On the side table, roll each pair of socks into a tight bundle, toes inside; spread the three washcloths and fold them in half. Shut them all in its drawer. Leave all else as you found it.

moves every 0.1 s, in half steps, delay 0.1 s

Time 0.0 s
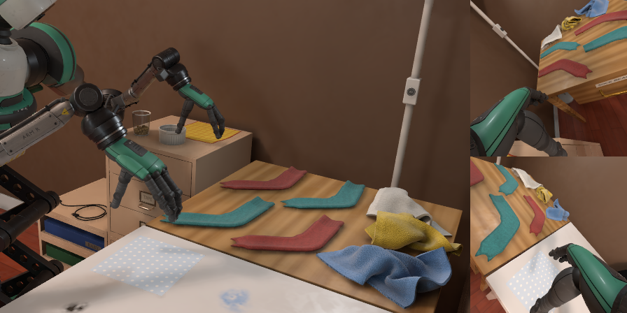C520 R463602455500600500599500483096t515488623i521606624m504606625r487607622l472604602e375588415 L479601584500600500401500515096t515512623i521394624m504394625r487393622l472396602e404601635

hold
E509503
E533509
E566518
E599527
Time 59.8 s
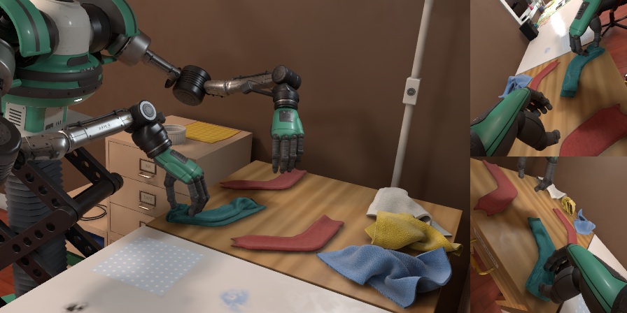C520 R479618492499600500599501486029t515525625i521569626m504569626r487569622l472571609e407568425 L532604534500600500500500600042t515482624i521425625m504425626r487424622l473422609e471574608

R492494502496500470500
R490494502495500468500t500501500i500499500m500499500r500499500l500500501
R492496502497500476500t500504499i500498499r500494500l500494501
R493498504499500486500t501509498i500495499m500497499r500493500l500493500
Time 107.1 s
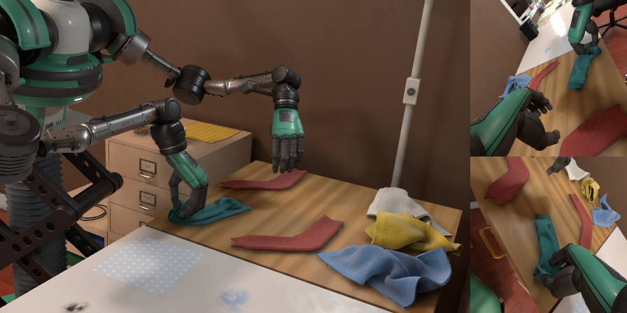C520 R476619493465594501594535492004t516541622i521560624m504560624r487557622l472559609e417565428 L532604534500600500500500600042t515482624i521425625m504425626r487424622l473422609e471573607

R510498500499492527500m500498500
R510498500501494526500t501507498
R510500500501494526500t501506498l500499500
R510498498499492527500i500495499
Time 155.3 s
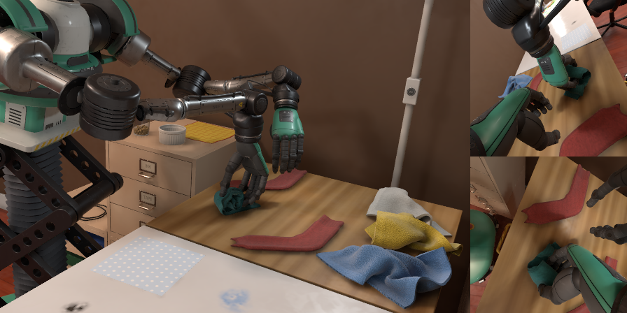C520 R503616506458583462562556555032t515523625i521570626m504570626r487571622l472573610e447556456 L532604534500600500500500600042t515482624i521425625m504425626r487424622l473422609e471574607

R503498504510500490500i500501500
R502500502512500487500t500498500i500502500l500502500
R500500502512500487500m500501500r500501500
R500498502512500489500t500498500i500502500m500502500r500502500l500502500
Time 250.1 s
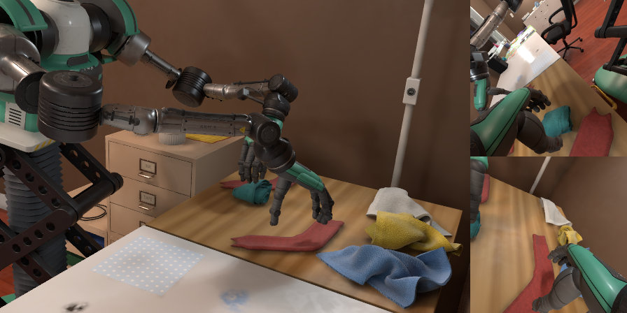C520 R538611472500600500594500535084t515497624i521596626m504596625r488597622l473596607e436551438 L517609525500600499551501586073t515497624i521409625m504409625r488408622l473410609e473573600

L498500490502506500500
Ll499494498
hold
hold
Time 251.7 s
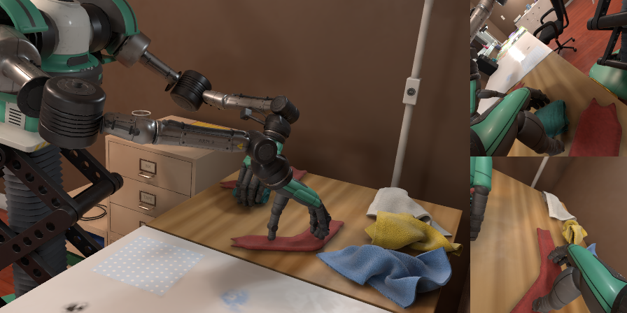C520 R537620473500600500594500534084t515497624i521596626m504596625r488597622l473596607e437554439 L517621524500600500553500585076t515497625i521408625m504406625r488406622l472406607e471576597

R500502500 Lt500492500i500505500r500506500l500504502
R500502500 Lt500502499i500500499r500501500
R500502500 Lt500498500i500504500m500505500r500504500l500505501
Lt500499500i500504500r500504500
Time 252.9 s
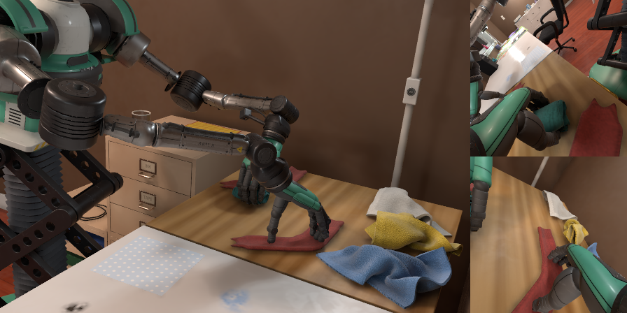C520 R537621473500600500594500534084t515497624i521596626m504596625r488597622l473596607e437555439 L517621524500600500553500585044t515482624i521424625m504421625r488422622l472421609e471576597

R500502500 Lt502476495i500512498m500505499
R500502500498500502500m501500500 Lt501486497i500508499m500505499r500505500l500505500
Lt500497500m500504500r500506500l500506500
Lt499504501r500507500l501506500
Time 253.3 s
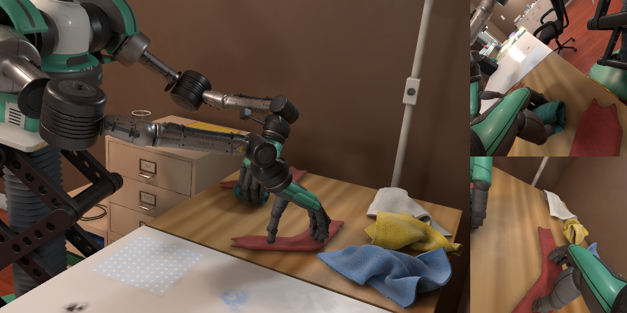C520 R537621473500600500594500534084t515497624i521596626m504597625r488597622l473596607e437555440 L517621524500600500553500585018t517463621i521434624m504426624r488428622l472426609e471576597

Lt499505502i500500501
Lt499505502l500503500
Lt499504501r500502500
Lm500501501l500502500
Rm500501501 Lr500502500
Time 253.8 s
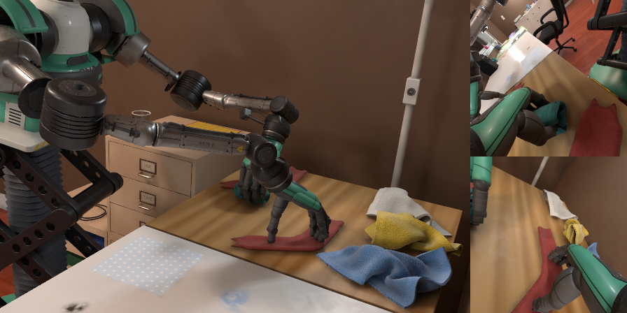C520 R537621473500600500594500534084t515497624i521596626m504597625r488597622l473596607e437555440 L517621524500600500553500585024t515470623i521434625m504428625r488435622l472433609e471576597

Lt500501501
Ll500501500
hold
L502500500m500501500r500501500l500501500
Rm500501500 L515500495500494500500i500501500l500501500
L528500488500490500500
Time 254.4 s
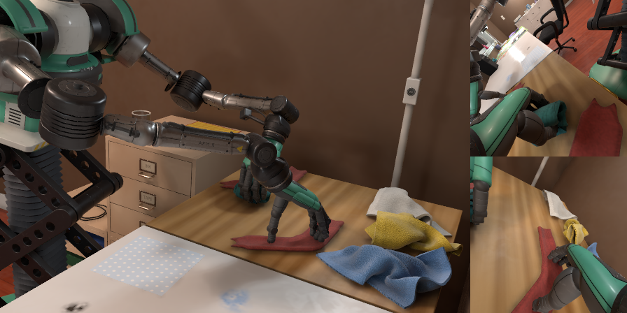C520 R537621473500600500594500534084t515497624i521596626m504597626r488597622l473596607e437555440 L518621524500600500552501586025t515471624i521434625m504429625r488436622l472434609e472575596

L536498486500486500500r500501500l500501500
L538498486500486500500m500501500
L536500486500486498500
L536498484502486498500
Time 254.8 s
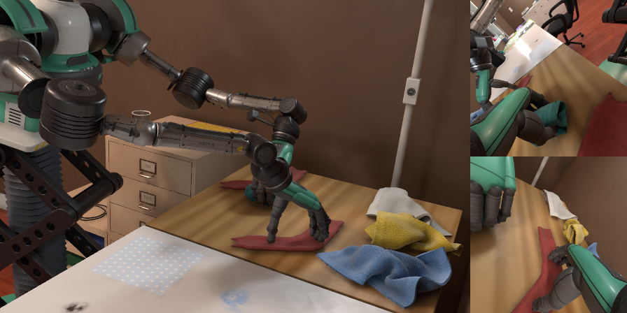C520 R537621473500600500594500534084t515497624i521596626m504597625r488597622l473596607e437555440 L526621521499600499543501590024t515471624i521434625m504430625r488437622l472435609e474572590

L536500486502486498500
L536498488500486500500l500501500
L540500498500482500500
L542500507500478498500
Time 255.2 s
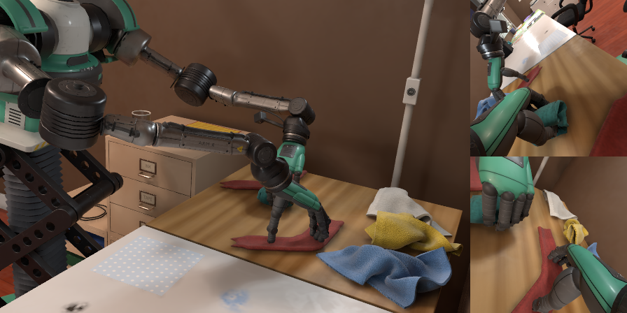C520 R537621473500600500594500534084t515497624i521596626m504597625r488597622l473596607e437555440 L534621519499600500532500595024t515471624i521434625m504430625r488437622l472436609e476567584

L541498512500474498500t500499500
L542498514500474500500
Rm501501500 L542500514500474500500r500501500
L542500514500474498500i500501500
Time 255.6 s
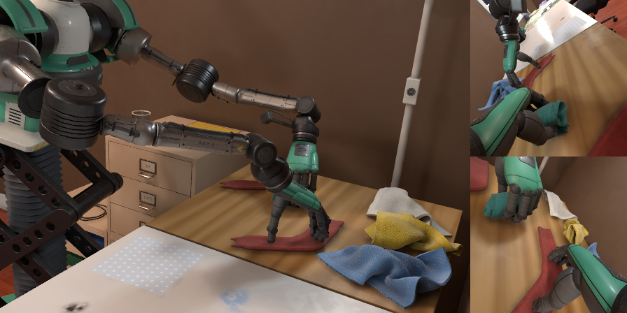C520 R537621473500600500594500534084t515497624i521596626m504597625r488597622l473596607e437555440 L542621521499600500516500599023t515471624i521434625m504430625r488437622l472436609e477565584

L542500516500474498500
Rm500501500 L542498516502474498500
L535498521502474500500m500501500
L528500529500474500500
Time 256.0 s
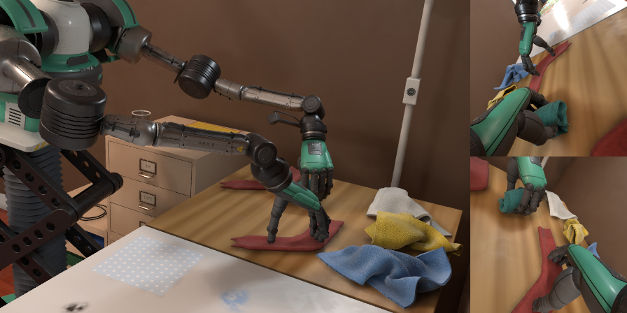C520 R537621473500600500594500534084t515497624i521596626m504597625r488597622l473596607e437555440 L551620525500600500494500600023t515470624i521435625m504431625r488438622l472436609e478562583

L525500534500474498500
L524502536500474498500t500499500i500501500
L523500534500474500500
L523500534500476500500r500501500l500501500
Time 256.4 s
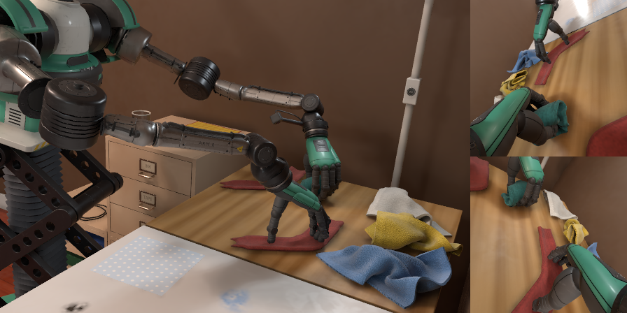C520 R537621473500600500594500534084t515497624i521596626m504597625r488597622l473596607e437555440 L557621533500600500474500597022t515470624i521435625m504431625r488438622l472436609e478565589

L523500534500476500500e500502531
L523500534500474500500e500502531
Ri501501499 L523498534500474500500e497504523
L523500534500474500500e495502517
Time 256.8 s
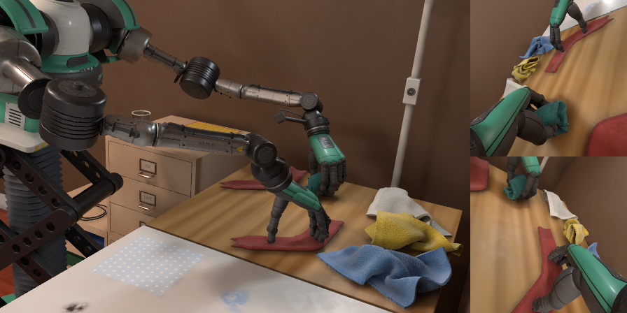C520 R537621473500600500594500534084t515497624i521596626m504597625r488597622l473596607e437555439 L561621539500600500459500591022t515470624i521435625m504431625r488439622l472437609e478565594

L526500525500478498500i500501500
L530500518500482500500
Ri499499501 L533500511500484500500t500499500m500501500
Rm500500501 L533498511500484500500
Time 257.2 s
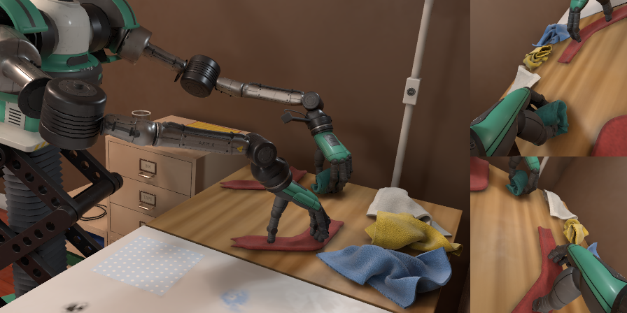C520 R537621473500600500594501534085t515497624i522597625m504597625r488597622l473596607e437555440 L568621544499600500444500583021t515470625i521436626m504432625r488439622l472437609e479563593

L533498511500484498500r500501499
L533498513502486498500i500501500l500501500
L520500508502492500500t500499500
L506500501
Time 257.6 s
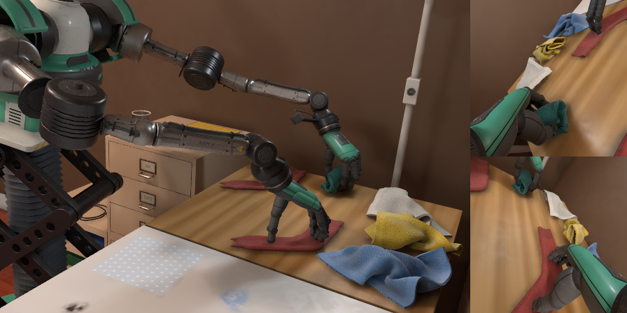C520 R537621473500600500594500534084t515497624i521596626m504597626r488597622l473596607e437555440 L574620546500600500436500577020t515469625i521436626m504432625r488440621l472438609e481555585

Lm500501500
Lt500499500r500501500
hold
L500500502t500505500i500495500m500496500r499494501l500495501
Rm500501500 L499498504t499517501i500484501m500486501r499484502l499484502
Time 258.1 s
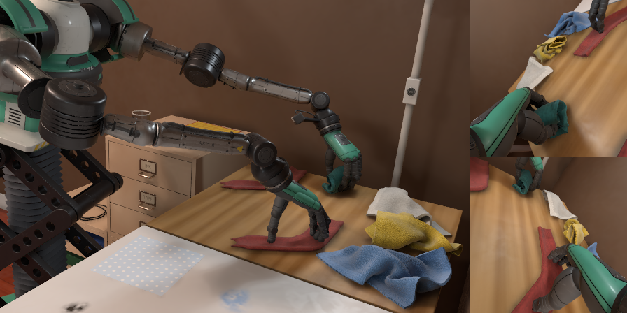C520 R537621473500600500594500534084t515497624i521596626m504597626r488597622l473596607e437555440 L574621547500600500436500577019t515469625i521436626m504433625r488440621l472438609e481554584

L495498505t500525500i500477500m500483500r500478501l500475500
L495500505500500498500t500521499i500480499m500483499r500477499l499480499
L495500505498500498500i500489499m500490499l501487497
L495500505r500492499
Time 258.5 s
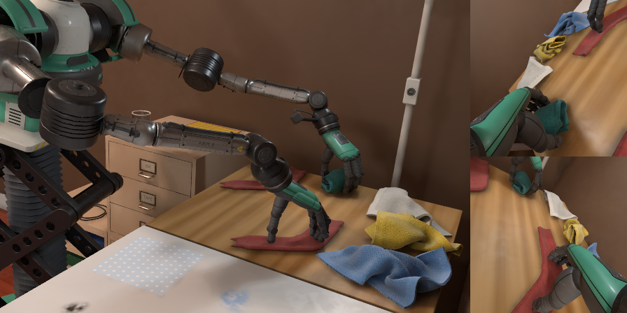C520 R537621473500600500594500534084t515497624i521596626m504597625r488597622l473596607e437555440 L573620548501600500436500577065t515493625i521413626m504414625r487415622l471412610e480558589

L497500505
L496500503l501501500
L495498505l501501501
Rm500500499 L495498505
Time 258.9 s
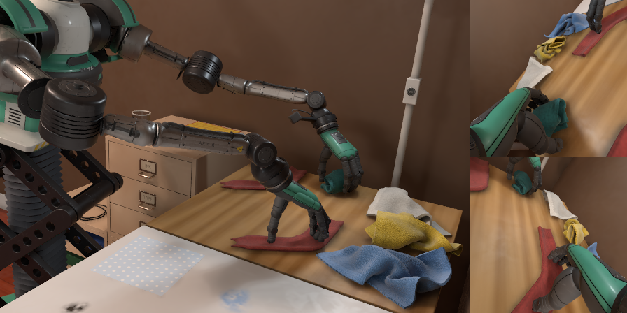C520 R537621473500600500594500534084t515497624i521596626m504597625r488597622l473596607e437555440 L572620549501600499436501577070t515496624i521411625m504411625r487410622l472410609e479561593

L497500505
L497500505498500498500l500499500
L495500505
Ri501500500m500500501 L495498505
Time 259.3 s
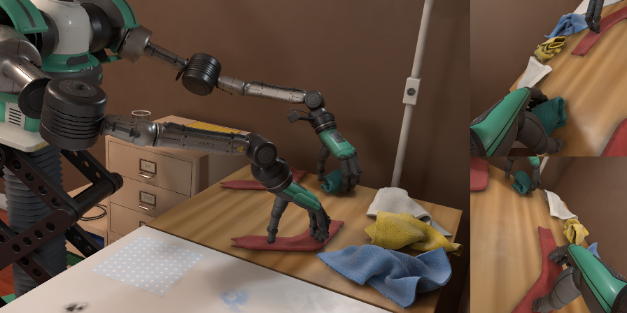C520 R537621473500600500594501534084t515497624i521597626m504597624r488597622l473596607e437555440 L572620550501600499436502577070t515496624i521411625m504411625r487410622l473410609e479563595

Ri501500499 L495498505
L495500505
L497500505
L497498505
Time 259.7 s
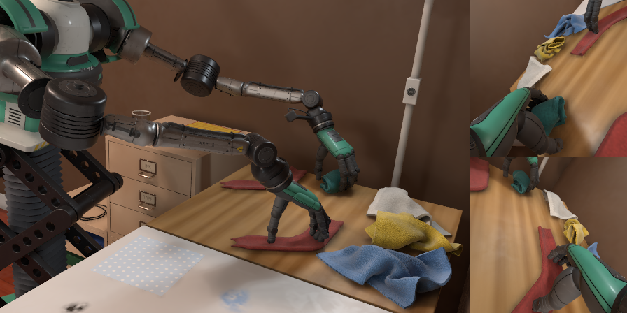C520 R537621473500600500594500534084t515497624i522597625m504597625r488597622l473596606e437555440 L570620551501600499436502577070t515496624i521411625m504411625r487410622l473410609e478564598

Ri499500501 L497498505
L495498505
L496500503498500498500
hold
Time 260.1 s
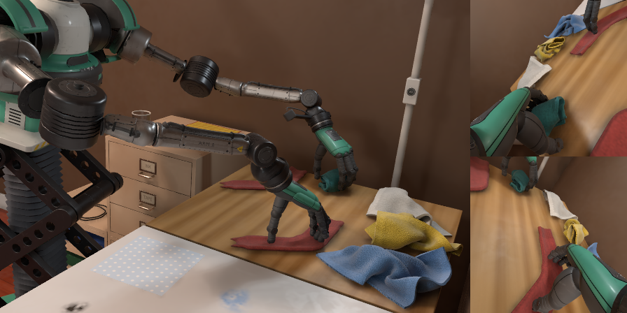C520 R537621473500600500594500534085t515497624i521597626m504597625r488597622l473596606e437555440 L570619552502600498436502577070t515496624i521411625m504411625r487410622l473410609e477565600

Rm501500501 L500500500500500500500
hold
hold
hold
hold
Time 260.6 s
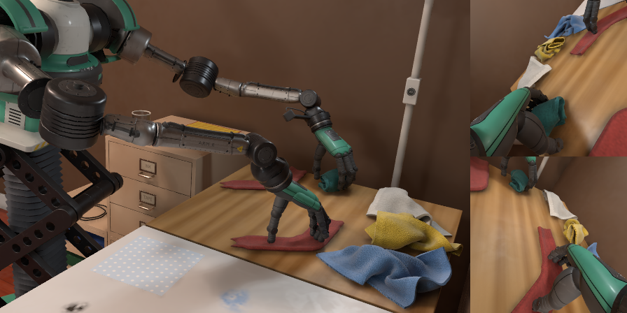C520 R537621473500600500594500534084t515497624i521597626m504597626r488597622l473596606e437555440 L570620552502600498436503577070t515496624i521411625m504411625r487410622l473410609e477566600

R491504504 L502486500t500501500i500499500m500498500r500499500l500497499
R484504510 L502472500t500502500i500498500r500498500
R480502510500502500500 L500466500i500498500m500497500r500498500l500497499
R478502511m500499500 L498468500t500502500i500498500r500498500
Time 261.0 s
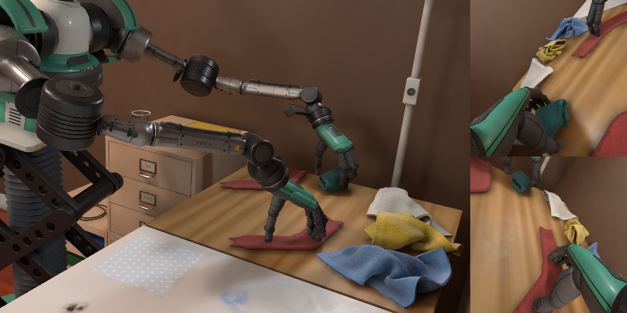C520 R535621475500600500594500534085t515497624i521597626m504598626r488597622l473596606e436555438 L570616552502600498436503577073t515497624i521410625m504409625r487409622l473407608e477565601

R480502510500502502500 L500468500t500502500i500498500m500498500r500498500l500498499
R480502510500502502500 L500468500i500498500
R480502510500502502500m500498500 L500468500t500503500i500498500m500498500r500498500l500498499
R478502511500502502500 L498470500t500499500i500501500m500501500r500501500l499499500
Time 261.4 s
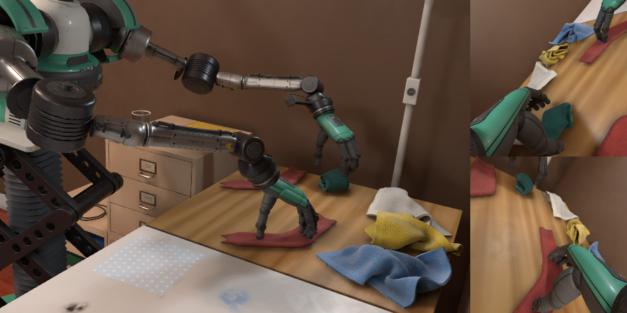C520 R531621477500600500595500532085t515497624i521597626m504598625r488597622l473596606e433555436 L570609552502600498436503577077t515499624i521407626m504407625r487407622l473407608e478564603

R476502511498504502500 L489480506500498500500t500499500
R472502514 L481492514500494502500t500496500i500502500m500503500r500503500l500501500
R470502514500502502500i501500500 L477498517500492502500t500495500m500501500r500503500
R468502515500504502500e487494486 L477498517500494502500t500488500i500505500m500503500r500505500l500503501
